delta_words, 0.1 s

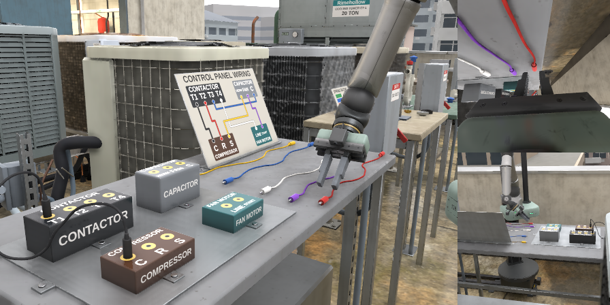R 219 287 868, -40 71 -59, 83 1 -56, 23. Base. Camera 328, 0 25 97, 100 -1 0

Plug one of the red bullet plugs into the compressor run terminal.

R left 6 down 21 near 11 ccw 1 B500500500
